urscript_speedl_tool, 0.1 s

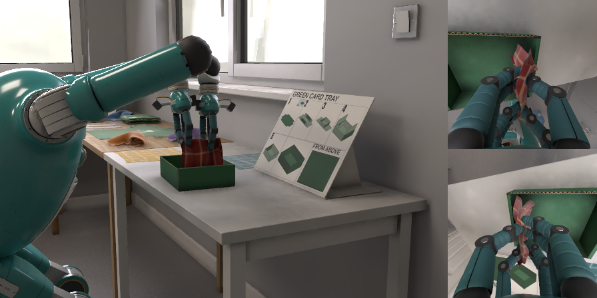R -108 231 1485, 15 97 -21, -34 25 91, 0, tips 0 -6 143, 12 6 145, -12 6 145. L -42 245 1506, 2 97 -26, 33 -25 -91, 0, tips 0 7 147, 12 -4 148, -12 -6 147. Base. Camera 365, 0 17 99, 100 1 0

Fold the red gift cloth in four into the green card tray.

speedl(in_tool([0.002, 0.028, 0.022, 0.08, 0.03, -0.01]), a=5) # right
rq_move(255) # right
set_thumb([0.000, 0.000, 0.000]) # right
set_index([0.000, 0.000, 0.000]) # right
set_middle([0.000, 0.000, 0.000]) # right
speedl(in_tool([0.004, -0.026, 0.020, -0.07, 0.00, 0.01]), a=5) # left
rq_move(255) # left
set_thumb([0.000, 0.000, 0.000]) # left
set_index([0.000, 0.000, 0.000]) # left
set_middle([0.000, 0.000, 0.000]) # left
set_base([0.000, 0.000, 0.00])
